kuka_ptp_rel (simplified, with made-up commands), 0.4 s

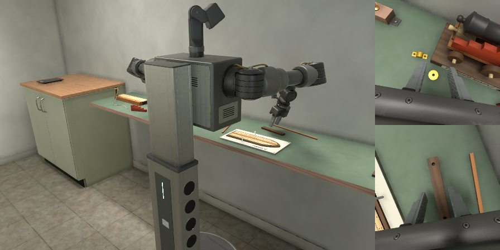R joints 89 13 -108 74 -51 12 -109, 608 -43 53, 4 37 -93, 99 -12 0, 42. L joints 77 80 -113 58 -13 14 -80, 508 817 55, 66 17 -73, 26 -97 0, 42. Torso joints 740. Base. Camera -844 -924 651, 63 70 -34, 74 -68 -4

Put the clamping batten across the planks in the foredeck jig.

R: PTP_REL {A1 -2.17, A2 -1.40, A3 -0.92, A4 -2.80, A5 1.55, A6 -0.32, A7 -1.32}
L: PTP_REL {A1 0.04, A2 0.07, A3 0.01, A4 0.10, A5 -0.02, A6 -0.05, A7 -0.03}
